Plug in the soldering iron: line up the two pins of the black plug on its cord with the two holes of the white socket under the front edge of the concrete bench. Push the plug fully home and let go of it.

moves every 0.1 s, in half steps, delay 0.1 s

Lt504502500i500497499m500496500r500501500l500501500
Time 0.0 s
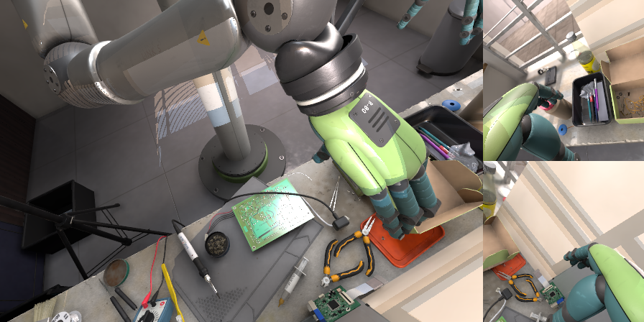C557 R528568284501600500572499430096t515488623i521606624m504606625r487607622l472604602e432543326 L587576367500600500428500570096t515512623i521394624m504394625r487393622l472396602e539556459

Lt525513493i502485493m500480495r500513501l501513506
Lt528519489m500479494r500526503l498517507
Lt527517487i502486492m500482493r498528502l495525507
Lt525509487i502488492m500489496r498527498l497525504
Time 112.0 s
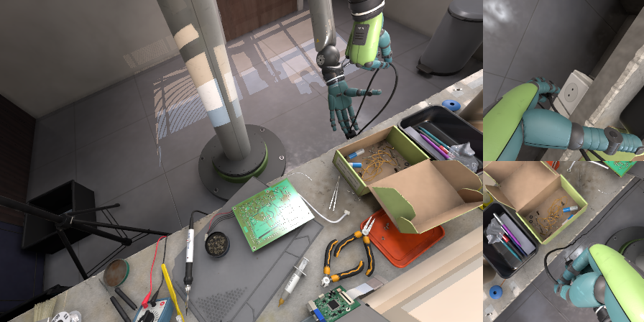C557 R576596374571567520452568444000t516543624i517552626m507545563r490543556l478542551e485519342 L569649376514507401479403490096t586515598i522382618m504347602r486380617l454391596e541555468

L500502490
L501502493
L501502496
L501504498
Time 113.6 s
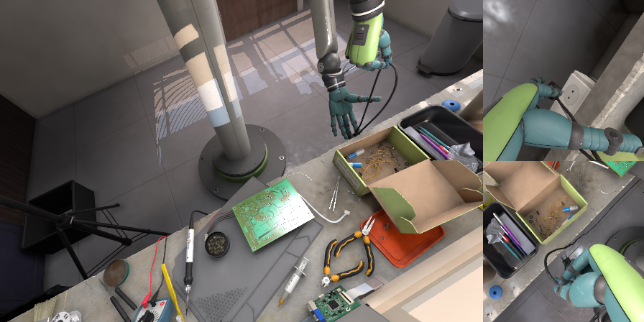C557 R576596374571567520452568444000t516543624i517552626m507545563r490543556l478542551e485519342 L570654373514507401479403490096t586514598i523387621m504347602r485377615l454391596e541555460

L499504502i499484490
Li498487491r500501501
Li497488491
Li496489492m501501501
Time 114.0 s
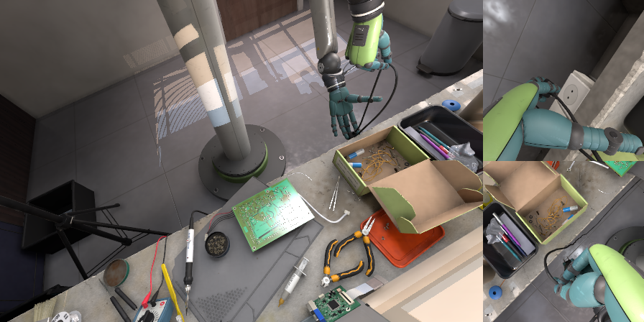C557 R576597374571567520452567444000t516543624i517552626m507545563r490543556l478542551e485519342 L570653373514507401479403490096t586515598i524380617m504346601r486380616l454391596e541555459

Li495490493m502501502
Li494496498m503502503
Li494504502m504503504r501500500
Li495507503m504505505r502499500
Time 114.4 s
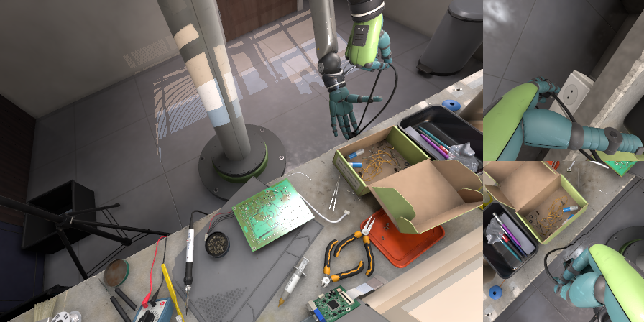C557 R576597374571567520452567444000t516543624i517552626m507545563r490543556l478542551e485519342 L570653373514507401479403490096t586515598i522381618m504345601r485381617l454391596e541555459

Li497504502m501504504r504499499
Li501502502m497502501r504498498
Li505498500m494498497r503498498
Li508490495m494496495r501498498
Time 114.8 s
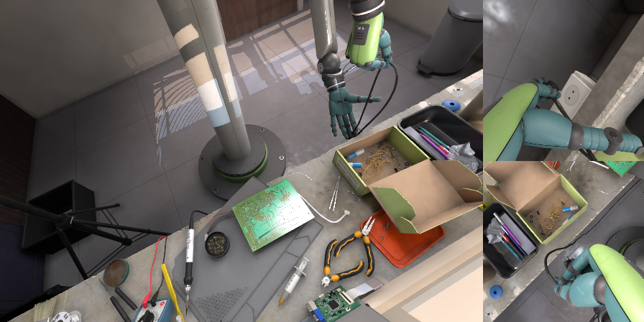C557 R576596374571567520452568444000t516543624i517552626m507545563r490543556l478542551e485519342 L570654373514507401479403490096t586514598i519390622m507350606r488381617l454391596e541555459

Li510483491m499497497r499499500
Li507481488r497501501
Li501483489m502500500
Li493485489m502500501
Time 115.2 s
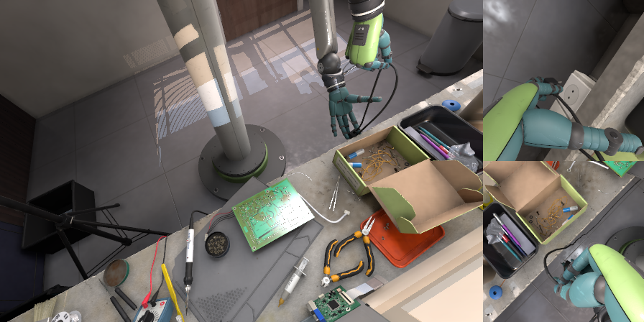C557 R576597374571567520452567444000t516543624i517552626m507545563r490543556l478542551e485519342 L570654373514507401479403490096t586514598i530381618m503346601r488379616l454391596e541555459

Li484488491m504501502
Li482492493m505504505
Li483495494m508509510
Li488495495m509512513
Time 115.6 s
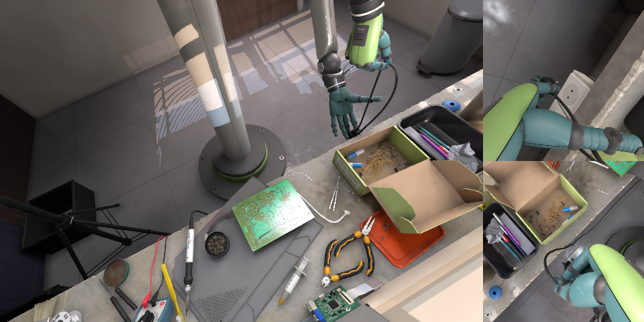C557 R576597374571567520452567444000t516543624i517552626m507545563r490543556l478542551e485519342 L570653373514507401479403490096t586515598i522380618m502343597r486380616l454391596e541555459

Lm508515514r502501501
Li502490493m503515514r503501501
Li511489494m497513512r504501501
Li518490495m491508508r504500500
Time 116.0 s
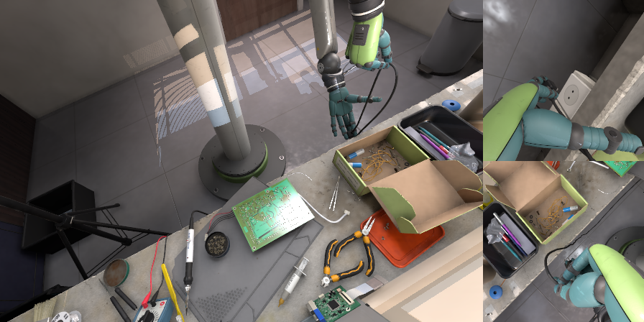C557 R576596374571567520452568444000t516543624i517552626m507545563r490543556l478542551e485519342 L570654373514507401479403490096t586514598i514388621m510350605r486381617l454391596e541555459

Li518491494m487503504
Li515491494m487497497r500498498
Li503490493m493490488r498498498
Li489488493m502489488r497499499
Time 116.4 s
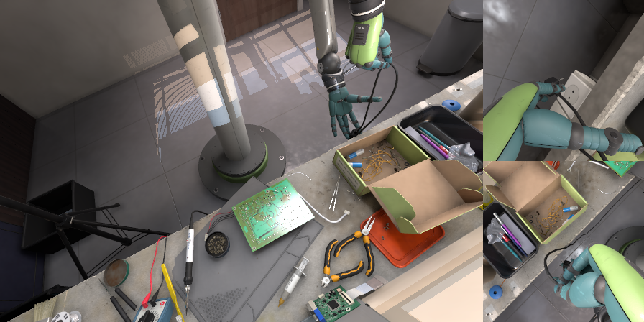C557 R576596374571567520452568444000t516543624i517552626m507545563r490543556l478542551e485519342 L570654373514507401479403490096t586514598i535384619m497353609r489381617l454391596e541555459

Li483488492m508495495r498500500
Li483490492m512501502
Li482492493m519508509r500501501
Li484492492m521513513
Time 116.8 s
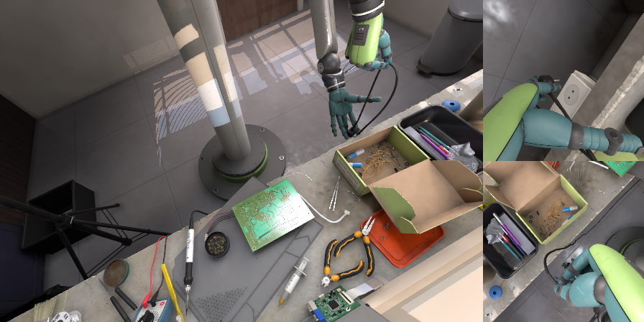C557 R576597374571567520452567444000t516543624i517552626m507545563r490543556l478542551e485519342 L570654373514507401479403490096t586515598i525379617m497341595r486380616l454391596e541555459

Lm521519518
Li492491492m515522520
Li501490493m504518518
Li511489495m487515517
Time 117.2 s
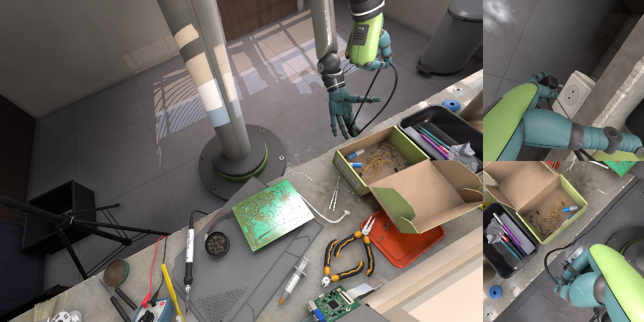C557 R576596374571567520452568444000t516543624i517552626m507545563r490543556l478542551e485519342 L570654373514507401479403490096t586514598i513388621m519347599r486381617l454391596e541555459

Li517490495m479512515
Li517490495m479512513
Li516491494m479509506
Li505490494m488499496
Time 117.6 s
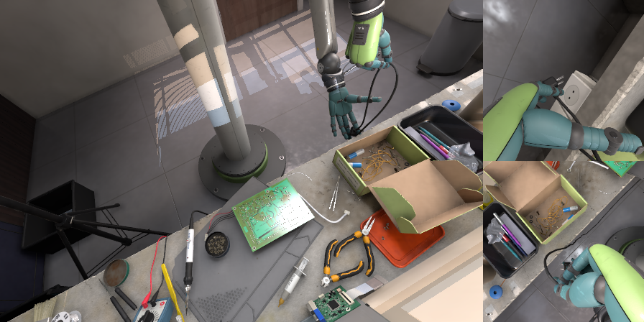C557 R576596374571567520452568444000t516543624i517552626m507545563r490543556l478542551e485519342 L570654373514507401479403490096t586514598i530388622m498354610r486381617l454391596e541555459

Li491488493m501490490
Li484490494m510490491
Li483494496m516490490
Li483493494m522491489
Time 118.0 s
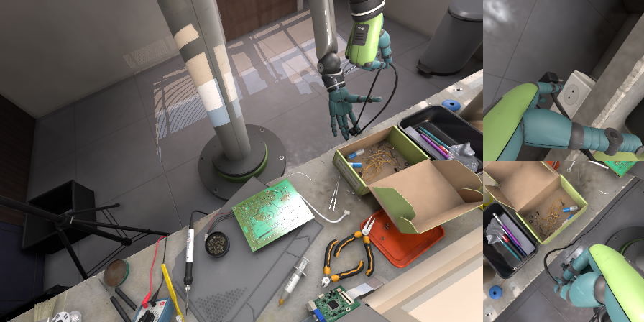C557 R576597374571568520452567444000t516543624i517552626m507545563r490543556l478542551e485519342 L570654373514507401479403490096t586514598i528381618m493352607r485381617l454391596e541555459

Li485490491m522492489
Li489490492m522494488
Li495490492m515494487
Li507489494m502494488
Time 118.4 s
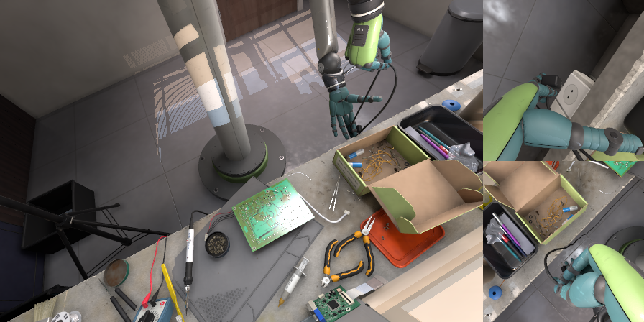C557 R576597374571568520452567444000t516543624i517552626m507545563r490543556l478542551e485519342 L570653373514507401479403490096t586515598i513382618m515342595r486381617l454391596e541555459

Li517490494m486494490
Li519491494m478497497
Li519492493m478502502
Li511492493m479507507
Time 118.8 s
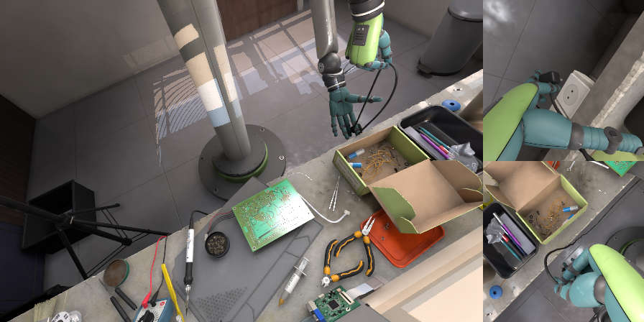C557 R576597374571567520452568444000t516543624i517552626m507545563r490543556l478542551e485519342 L570654373514507401479403490096t586515598i528379617m505337588r486381617l454391596e541555459

Li498493495m491509511
Li483500500m507506508
Lm518504508
Lm522507508
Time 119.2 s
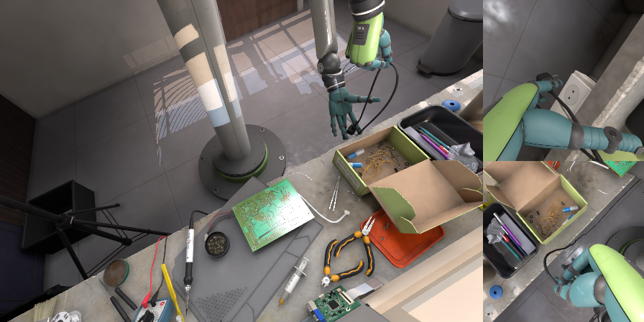C557 R576596374571567520452568444000t516543624i517552626m507545563r490543556l478542551e485519342 L570654373514507401479403490096t586514598i531376615m489346599r486381617l454391596e541555459

Lm521510511
Lm521515513
Lm519516513
Lm511515514
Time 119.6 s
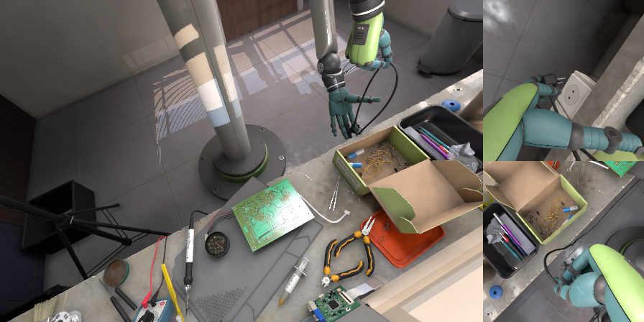C557 R576596374571567520452568444000t516543624i517552626m507545563r490543556l478542551e485519342 L570654373514507401479403490096t586514598i523386621m510346600r486381617l454391596e541555459

Lm499511513
Lm485509512
Lm479511512
Lm479514513
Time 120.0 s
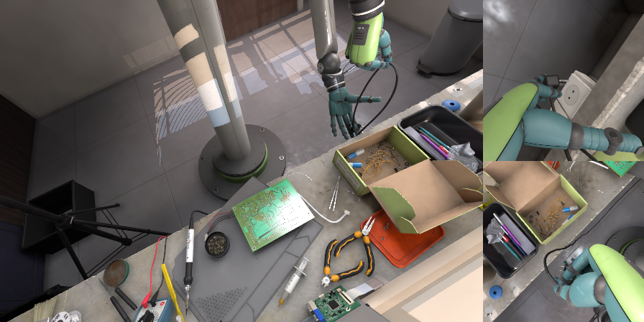C557 R576596374571567520452568444000t516543624i517552626m507545563r490543556l478542551e485519342 L570654373514507401479403490096t586514598i521389622m511346601r486381617l454391596e541555459

Lm484507503
Lm495493490
Lm510490490
Li497497497m519487486
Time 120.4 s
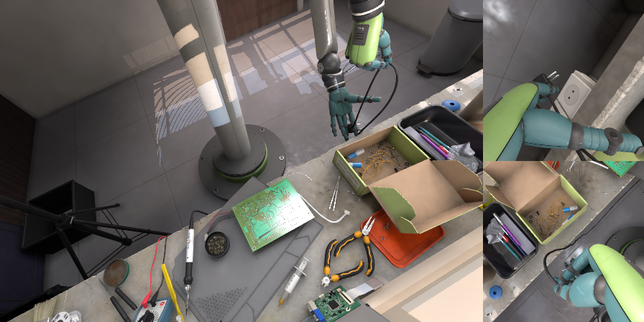C557 R576596374571567520452568444000t516543624i517552626m507545563r490543556l478542551e485519342 L570654373514507401479403490096t586514598i520380617m489356610r485381617l454391596e541555459

Li495498498m522489487
Lm522492488
Lm520500498
Lm510507509
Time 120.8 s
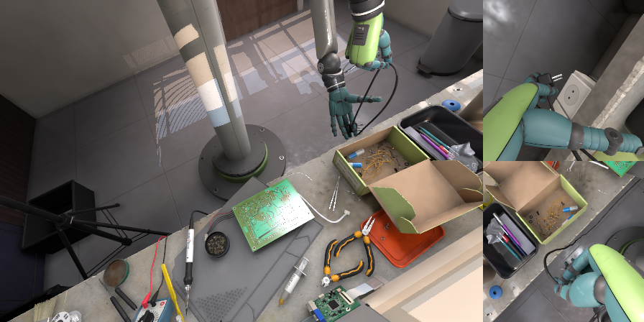C557 R576596374571567520452568444000t516543624i517552626m507545563r490543556l478542551e485519342 L570654373514507401479403490096t586515598i517382618m512340592r486381617l454391596e541555459

Lm494509514
Lm478516521
Lm479521522
Li499492495m479518516
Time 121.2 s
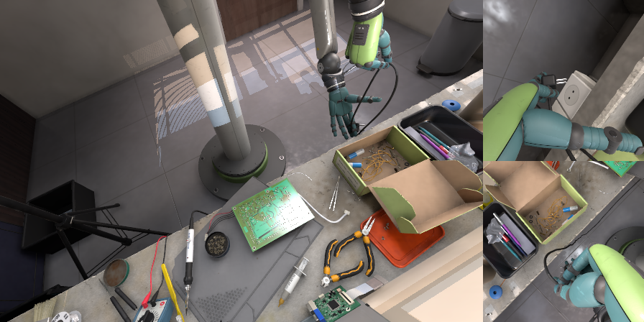C557 R576596374571567520452568444000t516543624i517552626m507545563r490543556l478542551e485519342 L570654373514507401479403490096t586514598i516385620m510345601r486381617l454391596e541555459

Lm485509504
Lm495493491
Lm508486487
Lm518482484
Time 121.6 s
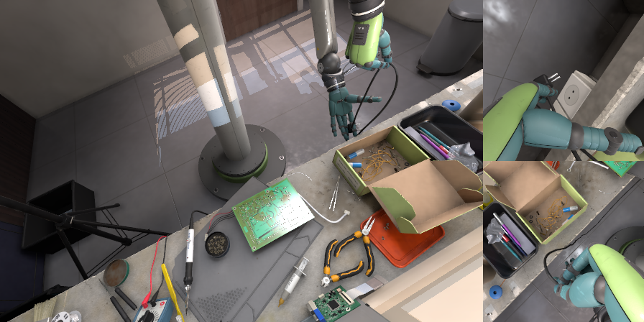C557 R576596374571567520452568444000t516543624i517552626m507545563r490543556l478542551e485519342 L570654373514507401479403490096t586514598i516382618m489360613r485381617l454391596e541555459

Lm521485483
Lm522488482
Lm522496489
Lm512503503
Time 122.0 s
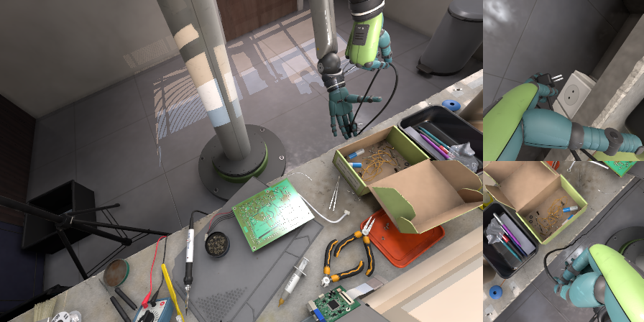C557 R576596374571567520452568444000t516543624i517552626m507545563r490543556l478542551e485519342 L570654373514507401479403490096t586514598i516382618m510339591r486381617l454391596e541555459

Lm496513519
Lm478516523
Lm478519524
Lm479513512
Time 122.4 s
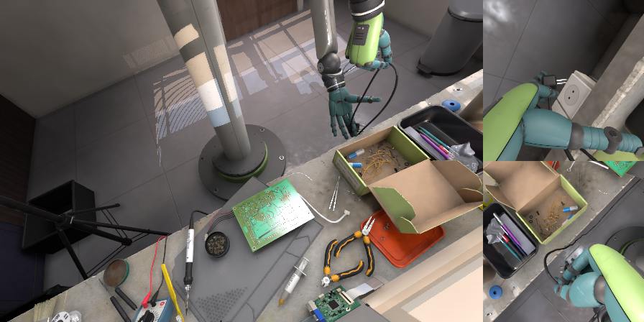C557 R576596374571567520452568444000t516543624i517552626m507545563r490543556l478542551e485519342 L570654373514507401479403490096t586514598i516386620m511346601r486381617l454391596e541555459

Lm483497493
Lm494492489
Lm510491490
Lm521491489
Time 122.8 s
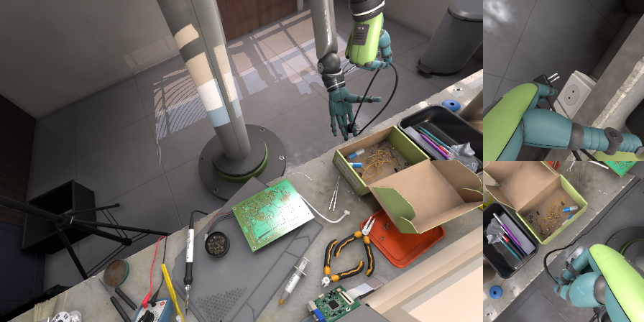C557 R576596374571567520452568444000t516543624i517552626m507545563r490543556l478542551e485519342 L570654373514507401479403490096t586514598i515382618m488352606r485381617l454391596e541555459

Lm522489485
Lm522491487
Lm519501499
Lm509508511
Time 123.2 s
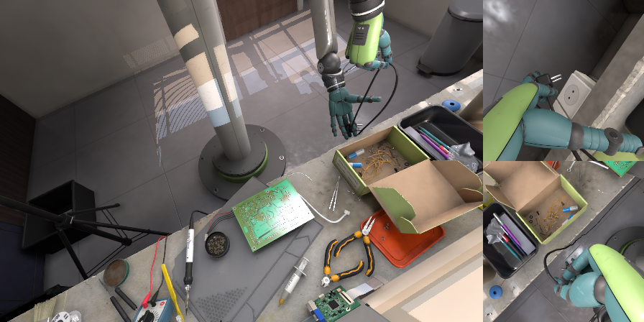C557 R576596374571567520452568444000t516543624i517552626m507545563r490543556l478542551e485519342 L570654373514507401479403490096t586515598i516382618m512339590r486381617l454391596e541555459

Lm493507512
Lm478506512
Lm478509513
Lm479514515
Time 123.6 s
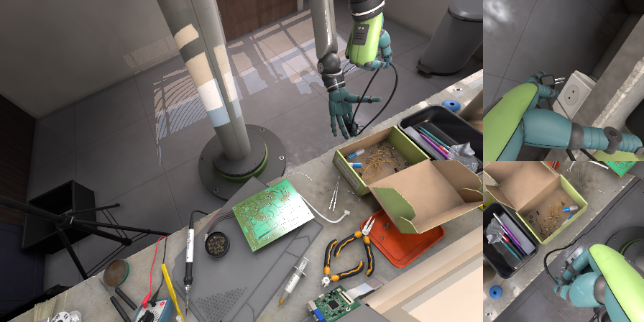C557 R576596374571567520452568444000t516543624i517552626m507545563r490543556l478542551e485519342 L570654373514507401479403490096t586514598i516385620m510342596r486381617l454391596e541555459

Lm486518515
Lm497504503
Lm512491491
Lm521490490
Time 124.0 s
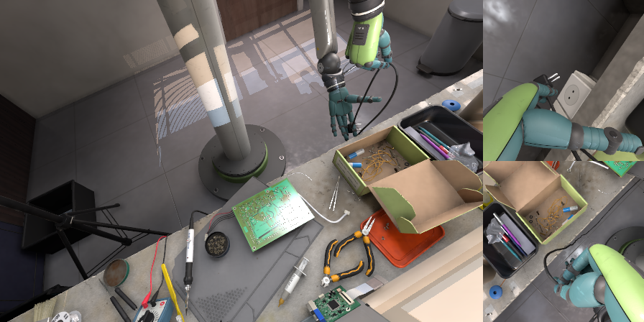C557 R576596374571567520452568444000t516543624i517552626m507545563r490543556l478542551e485519342 L570654373514507401479403490096t586514598i516382618m489358612r485381617l454391596e541555459

Lm521491488
Lm522492485
Lm519492486
Lm509497495
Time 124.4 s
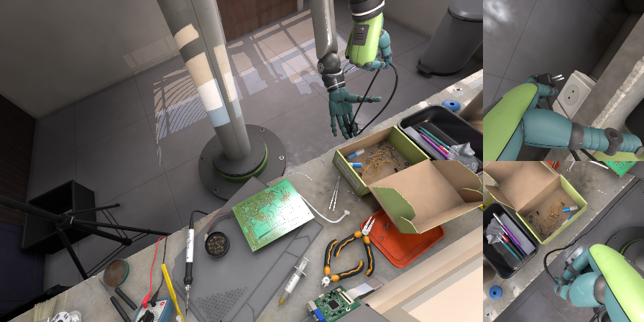C557 R576596374571567520452567444000t516543624i517552626m507545563r490543556l478542551e485519342 L570654373514507401479403490096t586514598i516382618m512345597r486381617l454391596e541555459

Lm491506512
Lm478506512
Lm478507512
Lm479514514
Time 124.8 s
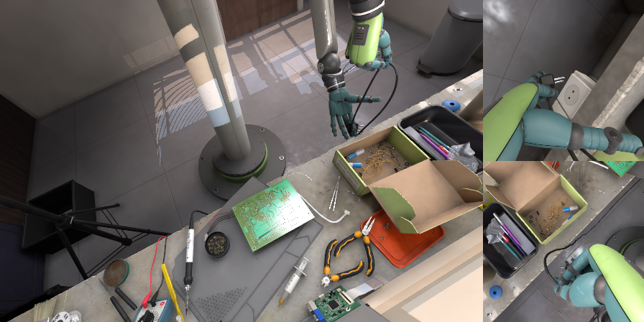C557 R576596374571567520452568444000t516543624i517552626m507545563r490543556l478542551e485519342 L570654373514507401479403490096t586515598i516384619m510342596r486381617l454391596e541555459

Lm485517516
Lm496515514
Lm512505505
Lm521490490
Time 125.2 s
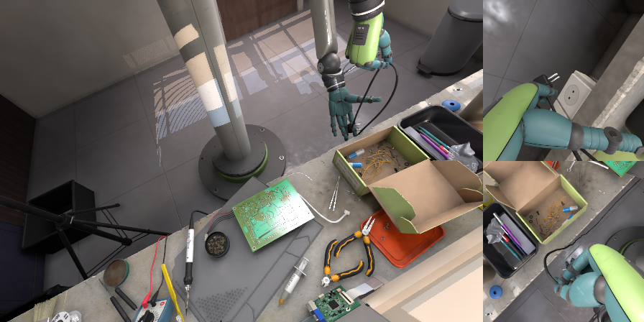C557 R576596374571567520452568444000t516543624i517552626m507545563r490543556l478542551e485519342 L570654373514507401479403490096t586514598i516382618m489357611r485382618l454391596e541555459

Lm521491490
L498500499t501500499m503497498
L496500492i499497498m500497497
L494500485t501499500m497498498
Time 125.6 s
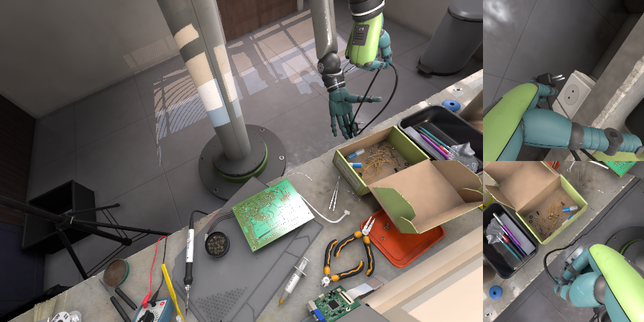C557 R576596374571567520452567444000t516543624i517552626m507545563r490543556l478542551e485519342 L570654373514507401479403490096t587514598i516382618m507350605r486381617l454391596e541555459

L494500482t501499500m500497497
L494502485m500497497
L499502492t499501500m501498498
L500500497i500498499m503499498
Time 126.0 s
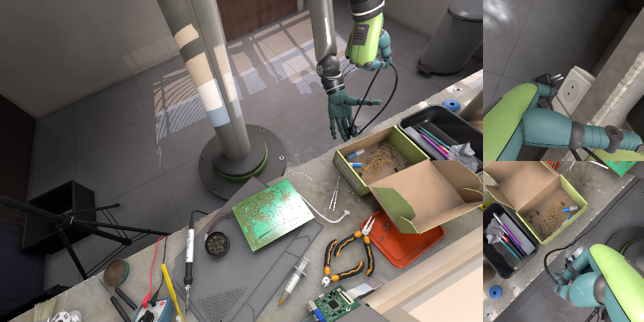C557 R576596374571567520452568444000t516543624i517552626m507545563r490543556l478542551e485519342 L568654370514507401479403490096t588513597i516382618m503347602r486381617l454391596e540556457

hold
Lt501500500m503500500
Lm502501501
Li502499499
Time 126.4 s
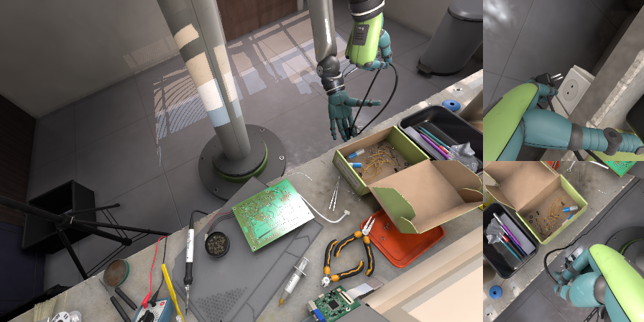C557 R576596374571567520452568444000t516543624i517552626m507545563r490543556l478542551e485519342 L569654369514507401479403490096t587514597i517382618m504346600r486381617l454391596e540556456

Lt499500500i501499500
Lt499500500m501501501
Lt501500499m500501501
Lt501500500
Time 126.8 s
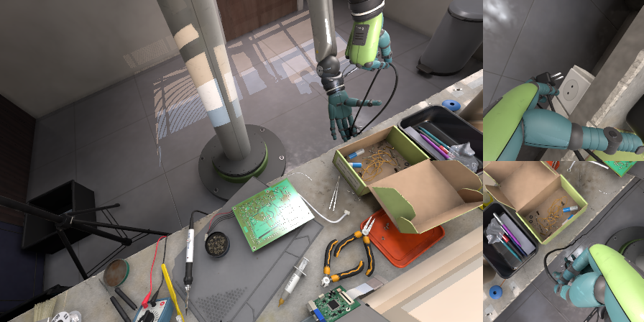C557 R576596374571567520452568444000t516543624i517552626m507545563r490543556l478542551e485519342 L568654369514507401479403490096t587514597i518384619m505346601r486381617l454391596e540556456

Lm500501501
Lt501500499i500499499
Lt499501501m501501501
Lm502501501
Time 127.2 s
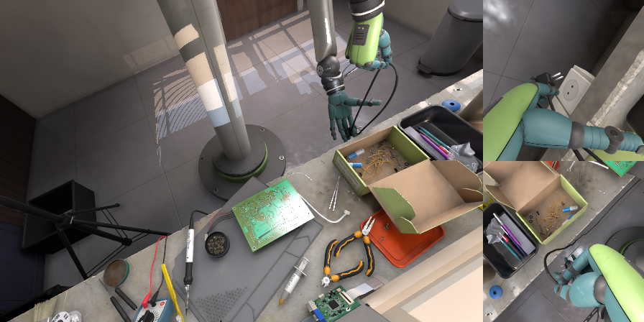C557 R576596374571567520452568444000t516543624i517552626m507545563r490543556l478542551e485519342 L568654369514507401479403490096t588514597i519384619m504347602r486381617l454391596e540556456

Lt499500500m503501501
Lt500500501i499497499
Lt501499500i499498499
hold
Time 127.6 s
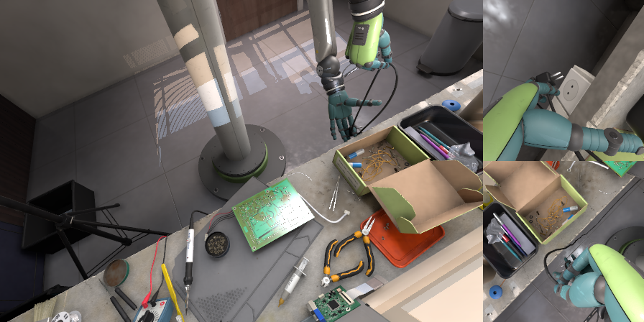C557 R576596374571567520452568444000t516543624i517552626m507545563r490543556l478542551e485519342 L568654369514507401479403490096t587515597i519385620m504347602r486381617l454391596e540556456

Lt500501500m502501501
Li499498499
hold
Lm501502502
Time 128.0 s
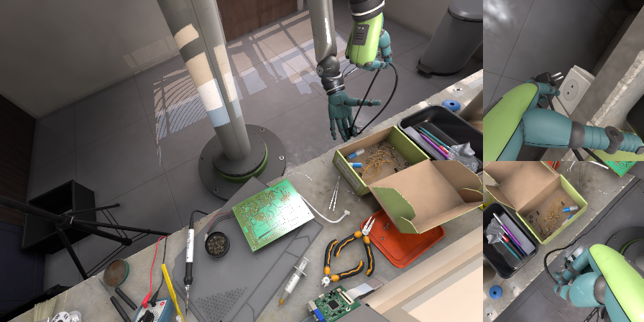C557 R576596374571567520452568444000t516543624i517552626m507545563r490543556l478542551e485519342 L568654369514507401479403490096t587515597i519385620m504348602r486381617l454391596e540556456

L498494503i499499499
L498488506
L501490506m502502502
L500496503
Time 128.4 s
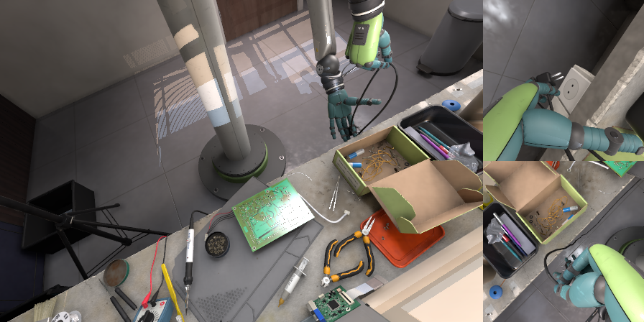C557 R576596374571567520452568444000t516543624i517552626m507545563r490543556l478542551e485519342 L568653370514507401479403490096t587515597i519386620m504348603r486381617l454391596e540556459

hold
Lm502502502
hold
Li500501501
hold
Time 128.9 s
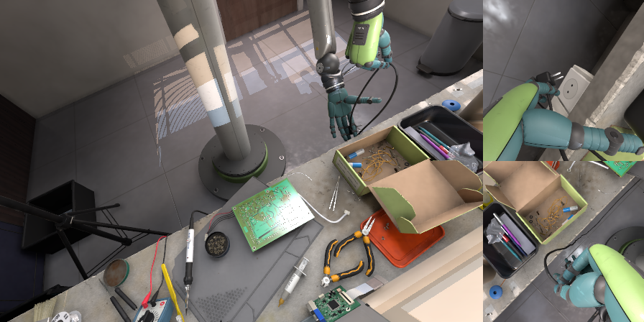C557 R576596374571567520452568444000t516543624i517552626m507545563r490543556l478542551e485519342 L568652370514507401479403490096t587515597i519386620m504349603r486381617l454391596e540556460

Lm501502502
Lm501502502
Lm500502502
Lm499502502
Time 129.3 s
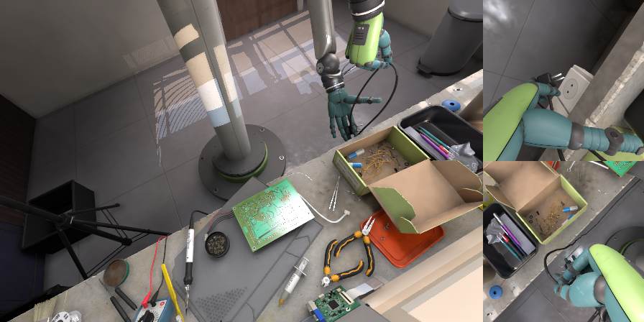C557 R576596374571567520452568444000t516543624i517552626m507545563r490543556l478542551e485519342 L568652370514507401479403490096t587515597i520387621m505351605r486381617l454391596e540556460

hold
Lm499502502
Lm500502502
Lm501502502
